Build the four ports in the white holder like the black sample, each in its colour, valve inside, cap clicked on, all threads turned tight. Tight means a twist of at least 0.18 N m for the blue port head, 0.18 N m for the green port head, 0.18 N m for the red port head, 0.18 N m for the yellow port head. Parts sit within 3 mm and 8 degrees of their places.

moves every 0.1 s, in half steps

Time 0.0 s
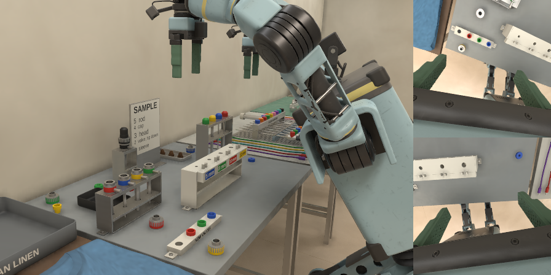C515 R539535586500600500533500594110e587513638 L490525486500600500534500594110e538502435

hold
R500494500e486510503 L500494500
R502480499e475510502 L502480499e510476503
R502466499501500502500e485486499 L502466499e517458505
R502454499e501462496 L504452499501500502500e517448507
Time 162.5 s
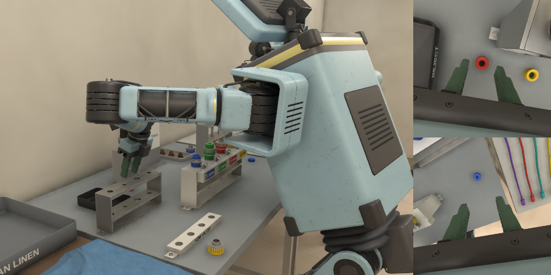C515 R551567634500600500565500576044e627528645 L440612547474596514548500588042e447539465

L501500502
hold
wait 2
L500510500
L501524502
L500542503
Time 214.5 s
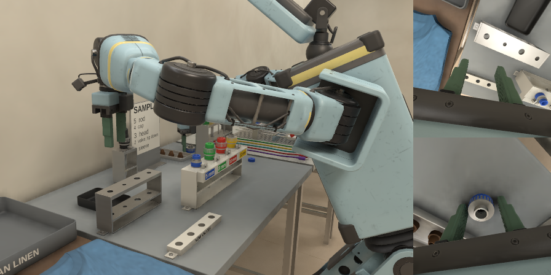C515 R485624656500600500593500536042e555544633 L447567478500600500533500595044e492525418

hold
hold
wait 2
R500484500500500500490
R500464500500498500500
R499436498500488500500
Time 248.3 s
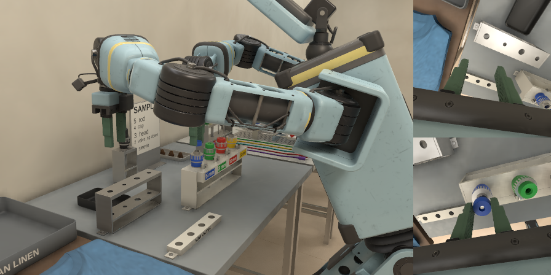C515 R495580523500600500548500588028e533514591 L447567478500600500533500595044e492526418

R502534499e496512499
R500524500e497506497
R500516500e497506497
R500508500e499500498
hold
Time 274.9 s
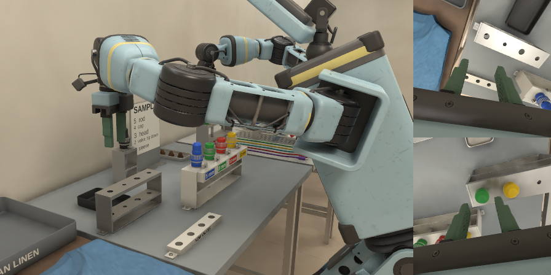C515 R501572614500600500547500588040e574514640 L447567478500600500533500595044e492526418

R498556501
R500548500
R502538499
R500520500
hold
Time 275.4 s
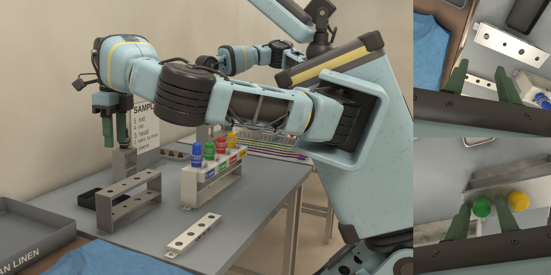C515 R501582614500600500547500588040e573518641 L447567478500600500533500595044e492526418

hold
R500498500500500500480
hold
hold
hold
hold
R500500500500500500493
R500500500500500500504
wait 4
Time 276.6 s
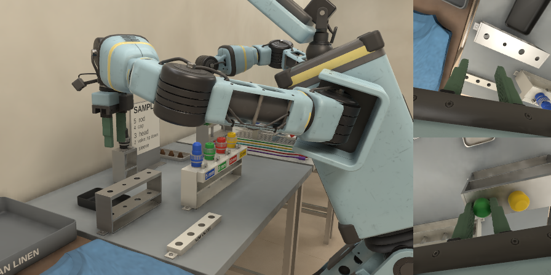C515 R501582614500600500547500588026e573518641 L447567478500600500533500595044e492526418

R500486500
R500468500
R500440500
R500416500
R497400499e505458485
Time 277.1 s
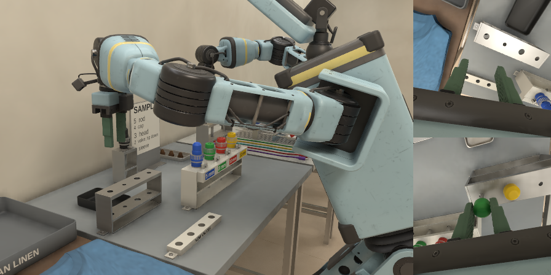C515 R501570614500600500547500588026e574514640 L447567478500600500533500595044e492526418

R500396500e504454482
R500394500e502458480
R500394500e496460478
R499398498e496460476
R499402492e493460473
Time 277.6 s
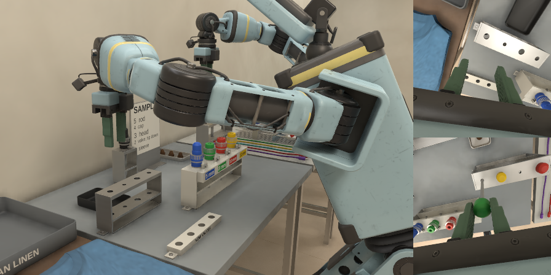C515 R501542614500600500547500588026e574502635 L447566478500600500533500595044e492526418

R501418466e489464470
R503438437e486466467
R504460414e484468466
R505474401e482472466
R505488394e479476465
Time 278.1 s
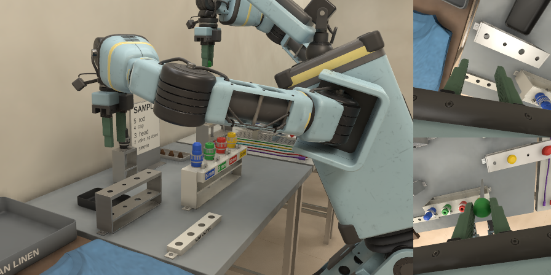C515 R502527596500600500547500588026e570493626 L447566478500600500533500595044e492526418

R505496394e476478462
R505502394e475478460
R505504394e474480456
R505506394500500500500e466490457
R506510396e457502458
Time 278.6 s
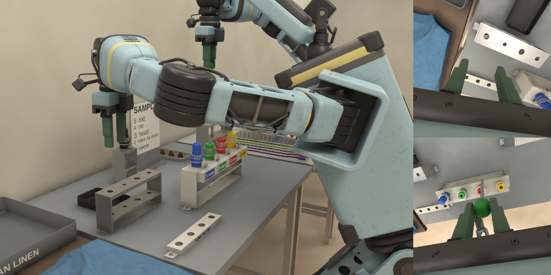C515 R503527567500600501547500588026e563488615 L447567478500600500533500595044e492526418

R505512394e460498453
R505518401e467492448
R505526413e468500456
R505534435e465518472
R502536463e473524490
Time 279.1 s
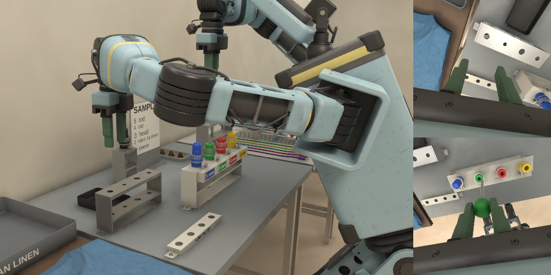C515 R505533543500600501547499588026e553489603 L447567478500600500533500595044e492526418

R499530490
R500516500
R501506502
hold
hold
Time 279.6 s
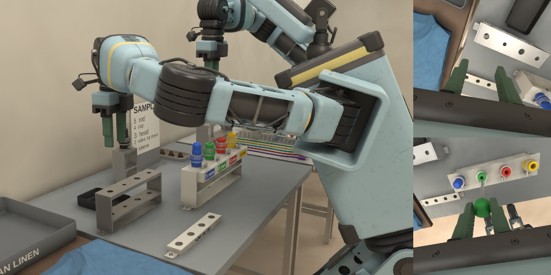C515 R505538541500600500547500588026e551491603 L447567478500600500533500595044e492526418

R498510501
R497520499
R497526499
R499528498
R500538500
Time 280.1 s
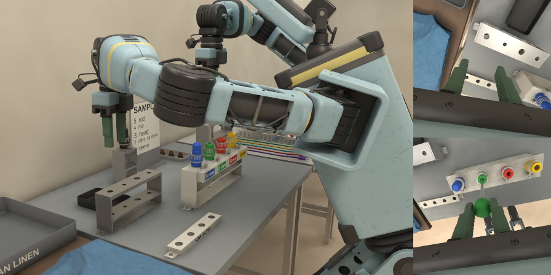C515 R504544541500600500547500588026e550494604 L447567478500600500533500595044e492526418

R500552500
R500572500e489522510
R500592500e484528510
R500600500e482534509
R501602502
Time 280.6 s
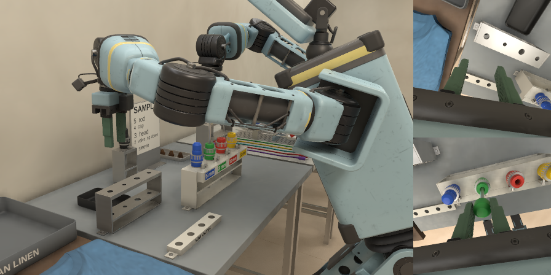C515 R504567541500600500547500588026e546501606 L447567478500600500533500595044e492526418

R502590499
R502572499
R500552500
R500532500
R500516500
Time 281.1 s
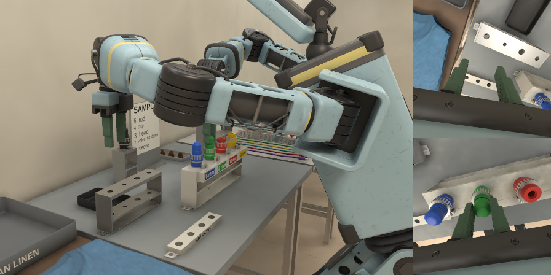C515 R504582541500600500547500588026e542509607 L447567478500600500533500595044e492526418

R500504500
hold
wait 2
R500500500500500500511
hold
hold
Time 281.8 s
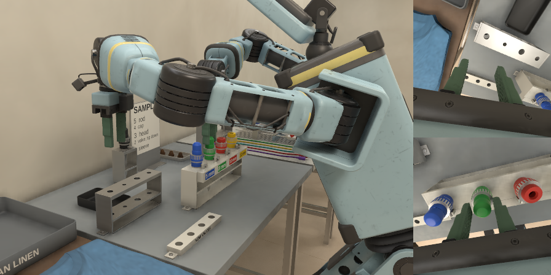C515 R504582541500600500547500588037e542509607 L447567478500600500533500595044e492526418

hold
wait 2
R500486500
R499468503500500500503
R500452513e518474509
R506446528e528470520
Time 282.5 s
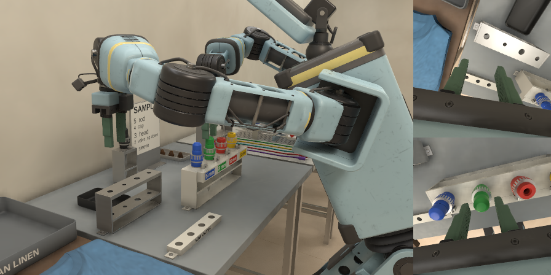C515 R504576542500600500547500588040e544506608 L447567478500600500533500595044e492526418

R510458558
R514476588
R516488605
R516496607e561510572
R516500605e564512567
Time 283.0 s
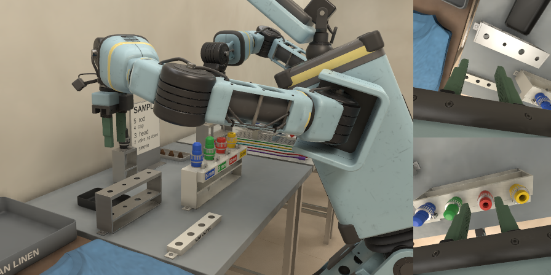C515 R508569565500600500547500588040e557506625 L447567479500600500533500595044e492526418

R517498602e564516560
R516500605e564520556
R516498605e564520549
R516498605e565520545
R516498605e563522539
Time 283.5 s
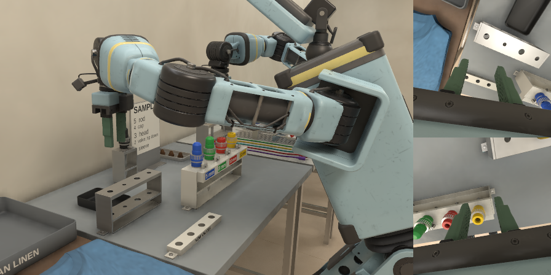C515 R512569594500600500547500588040e575511639 L447567478500600500533500595044e492526418

R514498605500500500500e559524534
R516500605e557526531
R516498605e553520524
R516500607
R515498607
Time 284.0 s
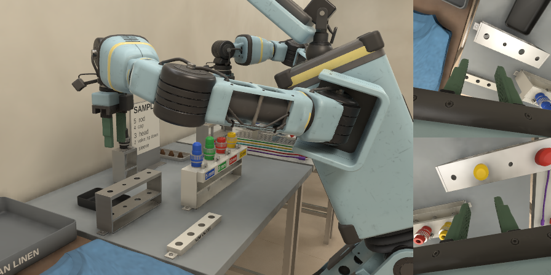C515 R516568622500600500547500588040e590518647 L447567478500600500533500595044e492526418

R514498605
R514498601
R513500591e525508506
R509500567
R505498543
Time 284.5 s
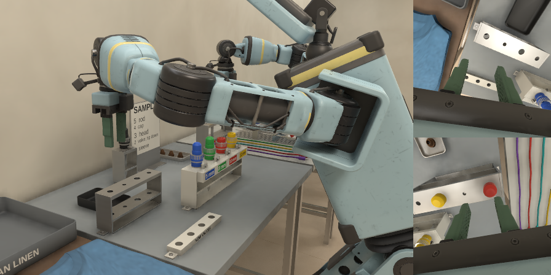C515 R520568647500600500547500588040e597522650 L447567478500600500533500595044e492526418

R503498520
hold
R500500500
hold
R500504500
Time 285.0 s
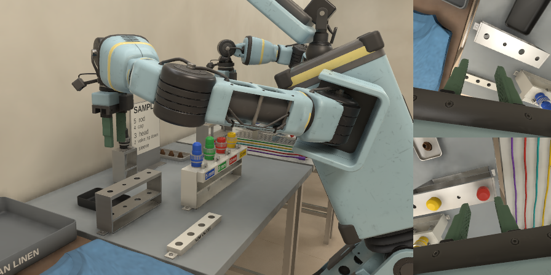C515 R520568650500600500547500588040e597522650 L447567478500600500533500595044e492526418

R500516500
R503530501
R503546501
R501556502
R500552500
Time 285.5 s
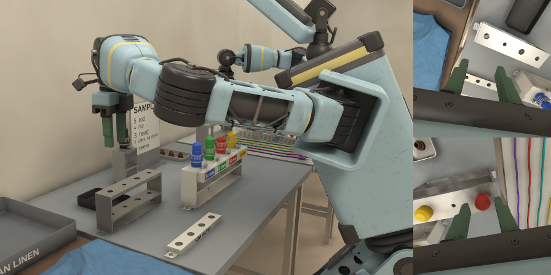C515 R520579650500600500547500588040e598525651 L447567478500600500533500595044e492526418

R500538500
R502518499
hold
R500500500
R498500501500500500480
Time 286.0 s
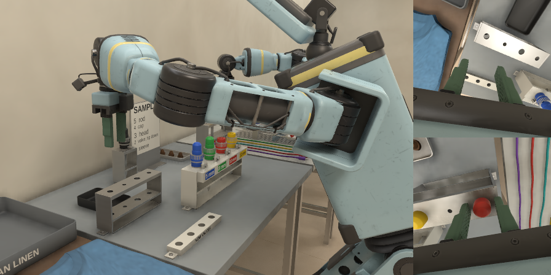C515 R520582650500600500547500588039e598527651 L447567478500600500533500595044e492526418

hold
hold
hold
hold
R500500500500500500493
R500500500500500500504
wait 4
R500484500
R500464500
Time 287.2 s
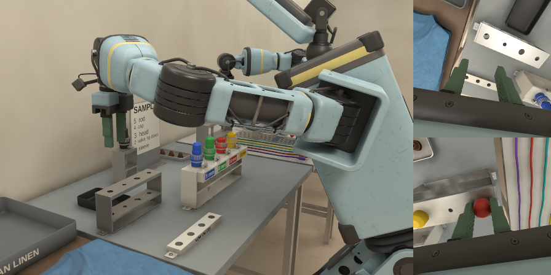C515 R520580650500600500547500588026e598527651 L447567478500600500533500595044e492526418

R500434500e502474495
R500410500e499464492
R500396500e492462490
R500392500e487462488
R498388501e484458484
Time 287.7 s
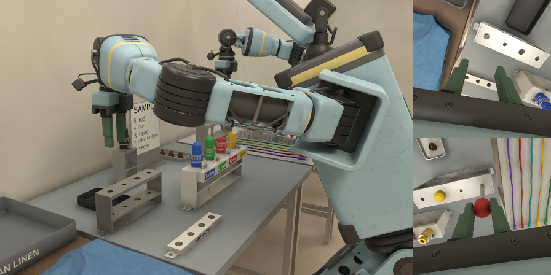C515 R520554650500600500547500588026e597518649 L447567478500600500533500595044e492526418

R498390501e481454481
R498396494
R498408484
R496428453
R494448422
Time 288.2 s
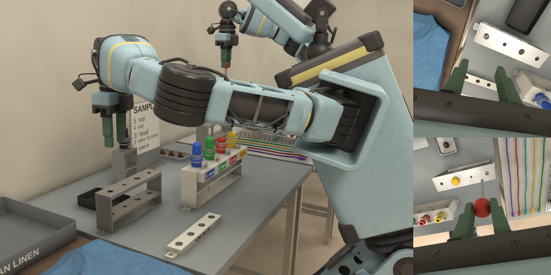C515 R520530643500600500547500588026e592507644 L447567478500600500533500595044e492526418

R493466401
R492480393e488474483
R492490388e484472480
R492494388e480474479
R492498388e473476478
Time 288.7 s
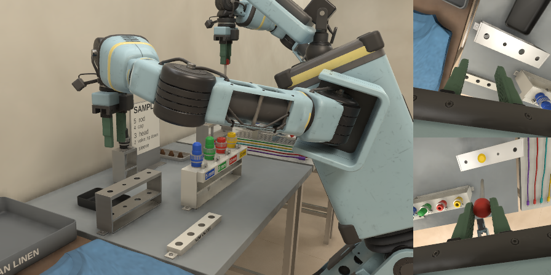C515 R518526614500600501547499588026e587500639 L447566478500600500533500595044e492526418

R490502389e470476475
R491506391e466474470
R490506389e465472466
R492506388e454482465
R493508390e445492464
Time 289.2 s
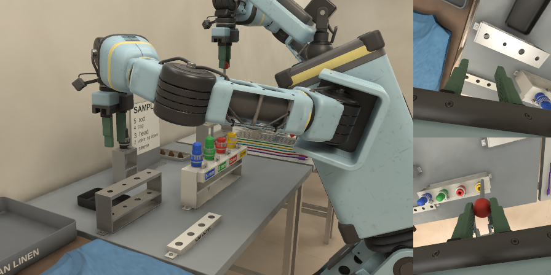C515 R516528583500600500547500588026e577494630 L447567478500600500533500595044e492526418

R492514393e447490457
R490518393e453482451
R493522407
R496528427e459502468
R497534461500500500500e465522491
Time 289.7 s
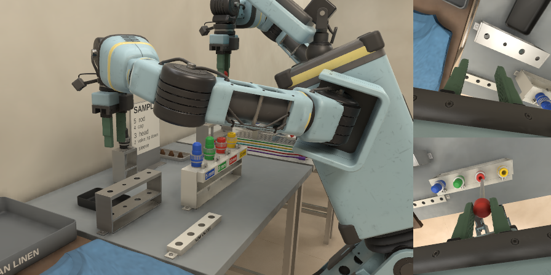C515 R514534559500600500547500588026e564491619 L447567478500600500533500595044e492526418

R498532488
R500520500
hold
hold
hold
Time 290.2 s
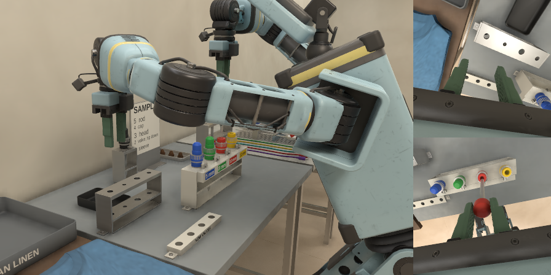C515 R514538559500600500547500588026e562494620 L447567478500600500533500595044e492526418

R500510500
R500522500
R500528500
R500530500
R500540500
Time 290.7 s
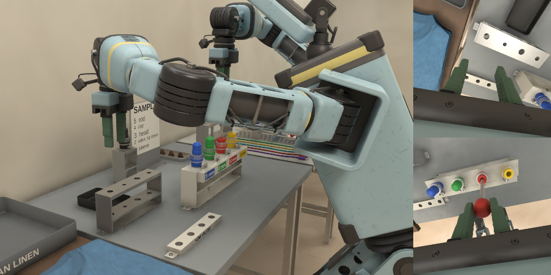C515 R514544559500600500547500588026e561497621 L447567478500600500533500595044e492526418

R500554500
R500574500e491524510
R500590500e487532511
R500598500e483538512
R501598502e482538509
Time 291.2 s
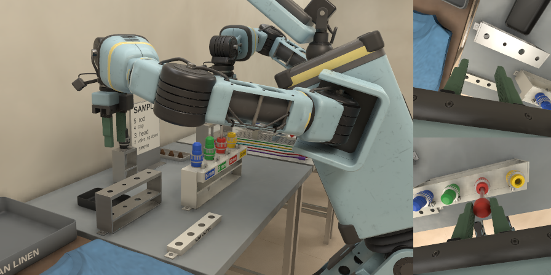C515 R514567559500600500547500588026e557505623 L447566478500600500533500595044e492526418

R501586502
R500572500
R500550500
R500532500
R500514500
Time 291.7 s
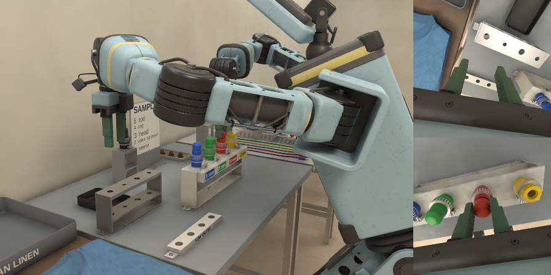C515 R514582559500600500547500588026e553512625 L447567478500600500533500595044e492526418

hold
hold
R500500500500500500511
hold
hold
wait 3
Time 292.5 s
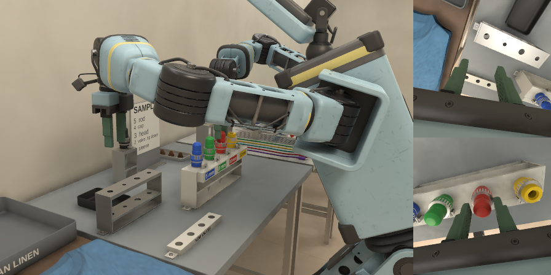C515 R514582559500600500547500588037e553513625 L447567478500600500533500595044e492526418

R500484500
R501468502500500500503
R499454515
R496448536e531478517
R492456567e546488535
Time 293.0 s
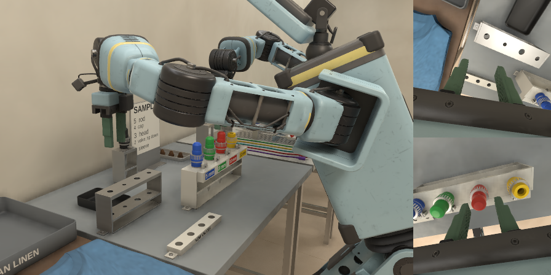C515 R513573562500600500547500588040e557509626 L447567478500600500533500595044e492526418

R491474594e555504546
R490488610
R489494612
R490498610
R490498610e548520534
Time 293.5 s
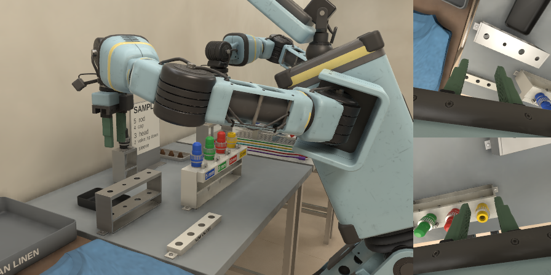C515 R510569591500600500547500588040e572514639 L447567478500600500533500595044e492526418

R490498610e545512526
R488496610
R489498608
R490496597
R492498573
